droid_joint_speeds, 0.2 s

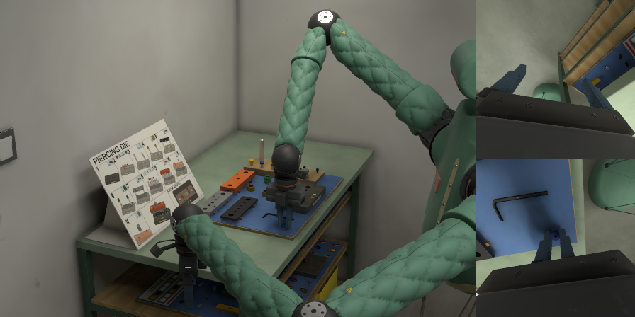R joints -47 137 29 135 94 -49 9, 548 -243 34, 1 0 -100, -91 42 0, 16. L joints 71 33 -75 95 74 -96 60, 814 91 -3, 0 0 -100, 0 -100 0, 110. Torso joints 585. Base. Camera 682 1643 960, 0 -94 -35, -100 0 0

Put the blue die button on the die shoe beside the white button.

[0.00, 0.00, 0.00, -0.01, 0.01, 0.00, -0.02, 1.00, 0.00, 0.00, 0.00, 0.00, 0.00, 0.00, 0.00, 0.00, 0.000, 0.000, 0.000, 0.00]
